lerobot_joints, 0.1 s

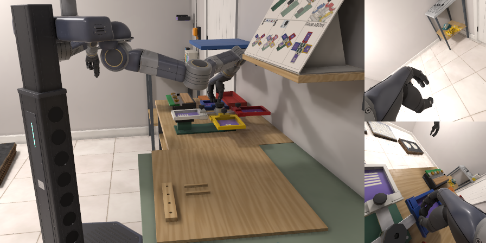R joints 52 78 -76 56 108 -87 -78, 548 -313 110, -1 0 -100, 18 98 0, 19, tips 15 30 124, 24 64 125, 6 64 126, -10 40 60, -21 40 54. L joints 78 72 -72 97 40 -93 61, 467 493 154, -1 0 -100, -58 -82 1, 34, tips 15 -22 124, 24 -71 125, 6 -71 125, -10 -41 66, -21 -39 60. Torso joints 535. Base. Camera -732 -1259 517, 71 64 -31, 67 -75 -2
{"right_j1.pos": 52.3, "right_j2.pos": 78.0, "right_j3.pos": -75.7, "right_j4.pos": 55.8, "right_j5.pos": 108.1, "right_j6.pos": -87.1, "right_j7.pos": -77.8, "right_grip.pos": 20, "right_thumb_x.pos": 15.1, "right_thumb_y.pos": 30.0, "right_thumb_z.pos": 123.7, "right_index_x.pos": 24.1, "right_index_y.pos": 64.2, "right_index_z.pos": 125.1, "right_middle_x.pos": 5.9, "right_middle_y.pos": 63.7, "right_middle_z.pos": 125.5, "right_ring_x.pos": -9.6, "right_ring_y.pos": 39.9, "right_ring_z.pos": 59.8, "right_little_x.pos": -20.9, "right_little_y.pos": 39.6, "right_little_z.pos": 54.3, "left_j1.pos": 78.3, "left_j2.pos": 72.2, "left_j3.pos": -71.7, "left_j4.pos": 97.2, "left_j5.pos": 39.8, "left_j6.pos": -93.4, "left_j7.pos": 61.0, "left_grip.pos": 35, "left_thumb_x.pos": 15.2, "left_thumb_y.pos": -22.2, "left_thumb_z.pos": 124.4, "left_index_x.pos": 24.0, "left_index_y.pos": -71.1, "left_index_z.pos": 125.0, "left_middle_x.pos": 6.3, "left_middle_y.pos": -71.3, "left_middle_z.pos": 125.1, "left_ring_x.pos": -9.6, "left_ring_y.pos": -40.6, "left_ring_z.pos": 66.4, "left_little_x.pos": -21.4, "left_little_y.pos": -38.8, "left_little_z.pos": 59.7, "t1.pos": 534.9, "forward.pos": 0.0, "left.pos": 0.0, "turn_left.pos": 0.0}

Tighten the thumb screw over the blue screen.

{"right_j1.pos": 55.6, "right_j2.pos": 77.8, "right_j3.pos": -77.3, "right_j4.pos": 60.9, "right_j5.pos": 107.7, "right_j6.pos": -81.7, "right_j7.pos": -69.8, "right_grip.pos": 4, "right_thumb_x.pos": 16.0, "right_thumb_y.pos": 39.9, "right_thumb_z.pos": 120.8, "right_index_x.pos": 22.7, "right_index_y.pos": 59.4, "right_index_z.pos": 123.8, "right_middle_x.pos": 5.9, "right_middle_y.pos": 57.2, "right_middle_z.pos": 122.9, "right_ring_x.pos": -9.7, "right_ring_y.pos": 40.0, "right_ring_z.pos": 58.4, "right_little_x.pos": -20.7, "right_little_y.pos": 39.8, "right_little_z.pos": 52.7, "left_j1.pos": 78.3, "left_j2.pos": 72.3, "left_j3.pos": -71.6, "left_j4.pos": 97.3, "left_j5.pos": 39.9, "left_j6.pos": -93.5, "left_j7.pos": 61.0, "left_grip.pos": 36, "left_thumb_x.pos": 14.6, "left_thumb_y.pos": -21.6, "left_thumb_z.pos": 124.4, "left_index_x.pos": 24.0, "left_index_y.pos": -71.1, "left_index_z.pos": 125.0, "left_middle_x.pos": 5.8, "left_middle_y.pos": -71.0, "left_middle_z.pos": 125.0, "left_ring_x.pos": -9.6, "left_ring_y.pos": -40.6, "left_ring_z.pos": 65.8, "left_little_x.pos": -21.2, "left_little_y.pos": -38.7, "left_little_z.pos": 59.7, "t1.pos": 534.3, "forward.pos": 0.0, "left.pos": 0.0, "turn_left.pos": 0.0}
